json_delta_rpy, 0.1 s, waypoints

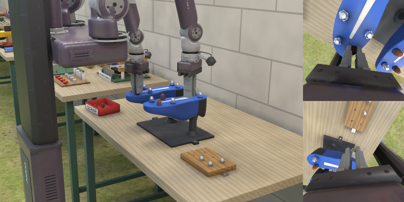R 358 -210 234, 0 0 -100, -87 -49 0, 16. L 286 69 191, 0 0 -100, 32 -95 0, 16. Base. Camera -439 -1363 641, 46 84 -30, 87 -49 -1

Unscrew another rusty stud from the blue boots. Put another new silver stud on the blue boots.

{"right": {"position": {"x": -0.4, "y": -0.3, "z": -0.2}, "rotation": {"roll": 0.2, "pitch": -0.1, "yaw": -0.9}, "grip": 0.13}, "left": {"position": {"x": -0.8, "y": 0.9, "z": -0.7}, "rotation": {"roll": 0.3, "pitch": -0.9, "yaw": 29.1}, "grip": 0.00}, "base": {"forward": -0.2, "left": -0.2, "turn_left": 0.0}}
